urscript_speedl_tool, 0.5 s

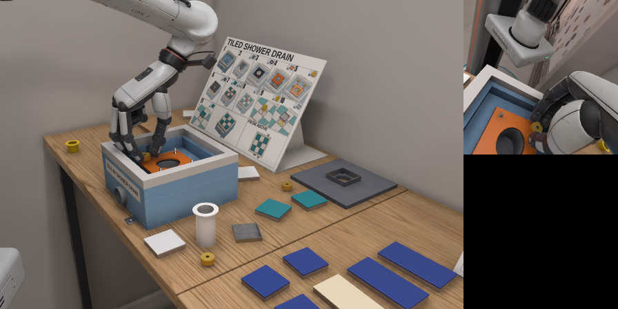R -188 391 889, 0 100 -2, -90 -1 -44, 16, tips 21 46 177, 34 83 178, 9 85 178, -14 61 79, -31 59 72. Base. Camera 492, 0 41 91, 100 -1 0

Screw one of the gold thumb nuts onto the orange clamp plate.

speedl(in_tool([-0.002, 0.000, 0.000, 0.00, -0.01, 0.00]), a=5)
rq_move(209)
set_thumb([0.000, -0.007, 0.000])
set_index([0.000, 0.009, 0.000])
set_middle([0.000, 0.011, 0.000])
set_ring([0.000, 0.000, 0.002])
set_little([0.000, 0.000, 0.000])
set_base([0.000, 0.000, 0.000])
